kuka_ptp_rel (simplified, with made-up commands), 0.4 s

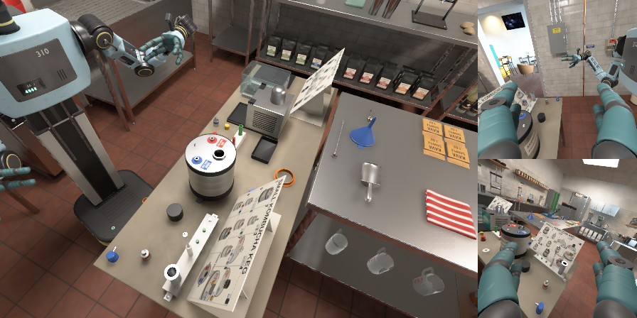R joints 5 0 38 132 80 -89 27, 452 -253 1168, 72 69 -7, 67 -66 33, 112, tips 19 -66 131, 19 66 131, -19 66 131, -19 -66 131. L joints -14 35 57 121 -46 96 -143, 315 323 1231, 35 -93 -7, -93 -34 -13, 112, tips 19 66 131, 19 -66 131, -19 -66 131, -19 66 131. Torso joints 769. Base. Camera 1017 -174 1682, -34 53 -78, 79 61 7

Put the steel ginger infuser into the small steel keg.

R: PTP_REL {A1 0.10, A2 -0.05, A3 -0.61, A4 -0.11, A5 -0.62, A6 0.24, A7 0.04}
L: PTP_REL {A1 0.12, A2 0.23, A3 -0.21, A4 -0.61, A5 -0.02, A6 0.12, A7 -0.16}
SET_base({forward 6.6, left 4.8, turn_left 0.61})
